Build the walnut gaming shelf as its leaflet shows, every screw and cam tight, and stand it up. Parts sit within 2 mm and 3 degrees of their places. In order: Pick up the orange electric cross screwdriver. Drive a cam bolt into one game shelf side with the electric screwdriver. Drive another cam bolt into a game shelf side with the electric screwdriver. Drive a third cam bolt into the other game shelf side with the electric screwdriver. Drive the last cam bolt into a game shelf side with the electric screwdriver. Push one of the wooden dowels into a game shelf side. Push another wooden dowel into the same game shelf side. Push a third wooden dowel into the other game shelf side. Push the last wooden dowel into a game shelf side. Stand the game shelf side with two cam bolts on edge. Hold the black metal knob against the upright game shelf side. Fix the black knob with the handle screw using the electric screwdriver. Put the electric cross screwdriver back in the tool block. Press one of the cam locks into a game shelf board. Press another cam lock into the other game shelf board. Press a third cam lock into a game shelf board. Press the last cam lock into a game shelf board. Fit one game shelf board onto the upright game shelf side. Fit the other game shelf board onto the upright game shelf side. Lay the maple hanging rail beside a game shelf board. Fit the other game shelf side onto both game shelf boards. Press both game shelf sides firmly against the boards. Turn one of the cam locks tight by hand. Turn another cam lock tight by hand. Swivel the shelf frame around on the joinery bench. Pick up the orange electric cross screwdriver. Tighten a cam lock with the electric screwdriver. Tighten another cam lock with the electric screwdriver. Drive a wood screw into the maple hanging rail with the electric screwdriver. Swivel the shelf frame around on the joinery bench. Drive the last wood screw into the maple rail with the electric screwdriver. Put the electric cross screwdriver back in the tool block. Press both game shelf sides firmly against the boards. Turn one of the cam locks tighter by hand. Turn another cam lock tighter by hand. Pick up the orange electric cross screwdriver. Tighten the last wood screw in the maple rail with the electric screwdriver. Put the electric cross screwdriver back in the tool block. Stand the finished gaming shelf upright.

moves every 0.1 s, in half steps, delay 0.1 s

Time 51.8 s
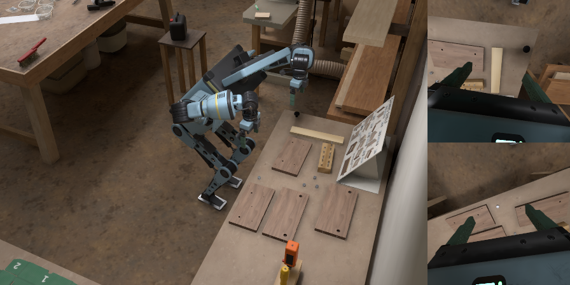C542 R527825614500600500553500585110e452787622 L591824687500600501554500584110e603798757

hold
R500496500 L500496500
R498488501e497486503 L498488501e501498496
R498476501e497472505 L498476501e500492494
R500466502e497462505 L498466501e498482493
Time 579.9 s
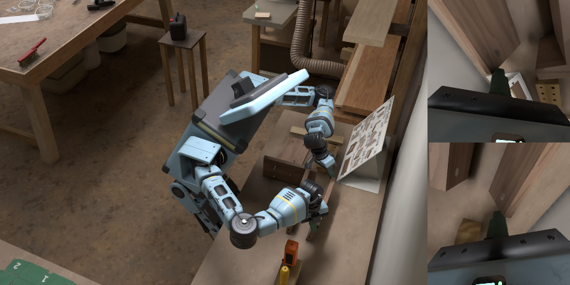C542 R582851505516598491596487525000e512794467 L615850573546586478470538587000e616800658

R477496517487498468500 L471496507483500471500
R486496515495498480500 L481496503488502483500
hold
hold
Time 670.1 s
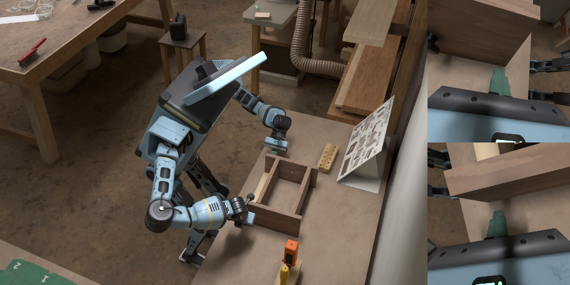C542 R516871531515593534592500461000e438799488 L551872615471571435409500541000e538855718

R509500523 L490500481
R508500518 L490500481
R509498523 L488498474
R511498530 L485498469
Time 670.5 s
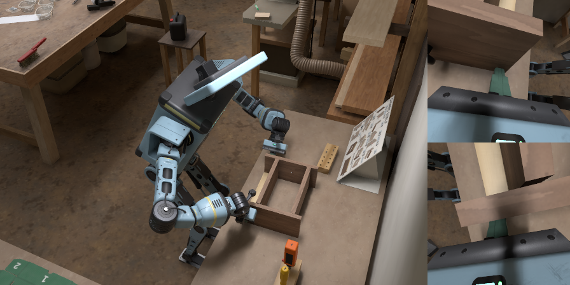C542 R517872535514593533592500460000e441800488 L550872612472572436408500540000e538856715

R513498532 L483498469
R515498532 L479498468
hold
L480498466
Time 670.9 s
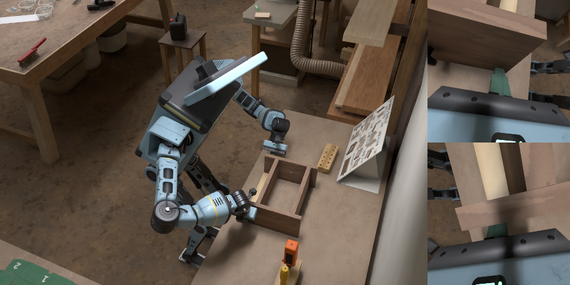C542 R517871536513594531592501460000e442800488 L550872611473573438408500540000e539856713

hold
hold
hold
R512500528 L482498473
R509500521 L484498480
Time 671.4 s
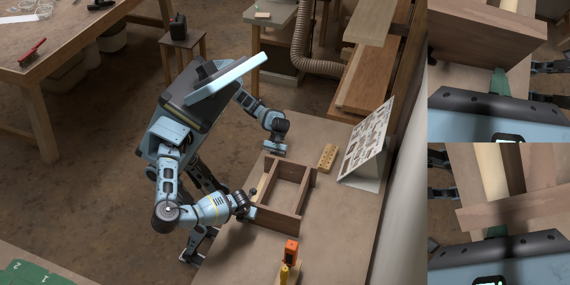C542 R517871535512594530592501460000e442800488 L550872611473573438408500540000e539856713

R504500509 L490498491
R499498496 L497498503
R494496484 L504496516
R488490474 L510488525
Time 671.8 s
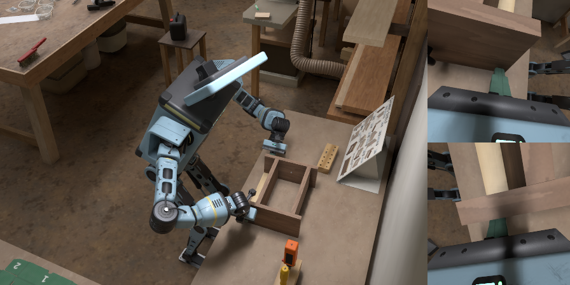C542 R517871535514593534592500461000e441800488 L550871612471571436409500541000e538856715

R491460479 L509454521
R495428488 L503420511
R498410493e484466498 L503404505
R497406495 L501402502
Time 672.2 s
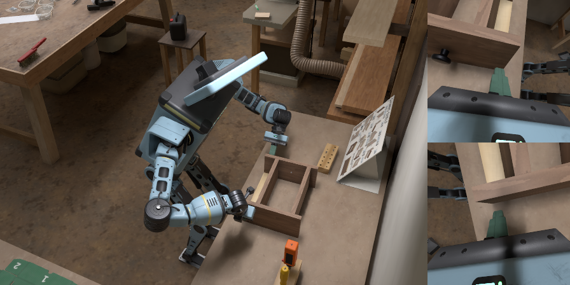C542 R515860531515593535592500461000e436797488 L551859616471571435409500541000e541853717

R497408497 L501402502500502498500
R496416499 L501408502499508496500
R498438500 L505434497499524485500
R500462498 L509458490501544471500
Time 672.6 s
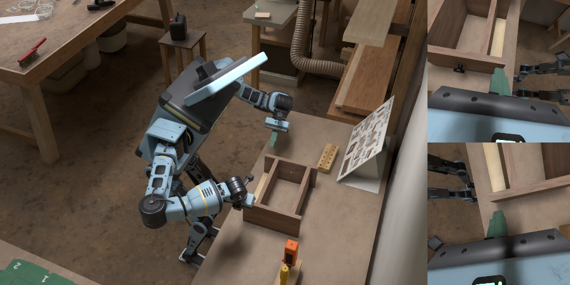C542 R515841530515593535592500461000e433791488 L552839617470571437411503545000e552847712

R500482498 L512470484502556466500
L514476485501562463500e553446453
L514478487500564465500e550436465
L514478487499564469500e550424473
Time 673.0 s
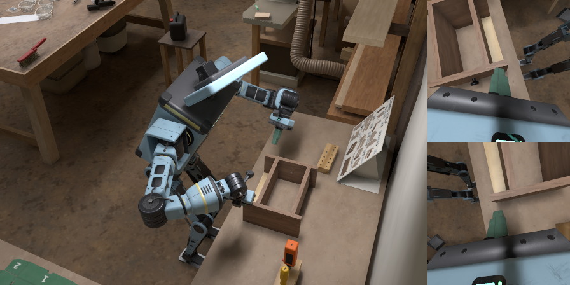C542 R515837530515593535592500461000e433790488 L555832613466580451442523578000e564837702

L514476485499566473500e546418474
L514476487498566475500e539422468
L514476487498568477500e533422467
L514476487499570481500e529418468
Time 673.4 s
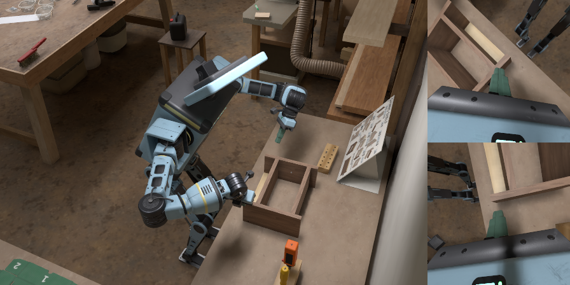C542 R515838530515593535592500461000e433790488 L557827610463587469492531595000e574820695

L514474487498568483500e524416469
L514478487497562487500e517424471
L511484490498546491500e510442478
L505488495497530495500e504466484
